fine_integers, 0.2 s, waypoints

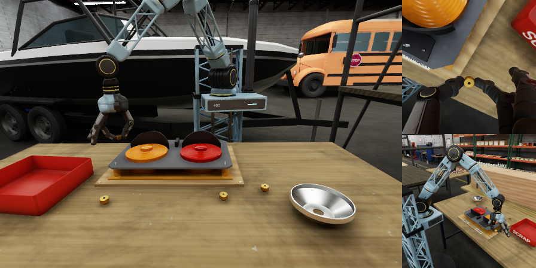R 414 -529 75, 0 1 -100, 35 -94 -1, 18, tips 0 -22 175, 30 96 176, 0 20 177, -30 108 170. Base. Camera 1264 -262 341, -95 10 -31, 11 99 -1
41370,-52933,7544,-30867,-5497,31,1803,0,-2151,17525,3034,9557,17611,0,1983,17709,-3034,10781,17045,0,0,0

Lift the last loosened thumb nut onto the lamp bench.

40951,-56575,4540,-30893,-5932,-11,343,0,-899,17051,3034,9625,17548,0,195,16991,-3034,10800,17036,-12,0,-6
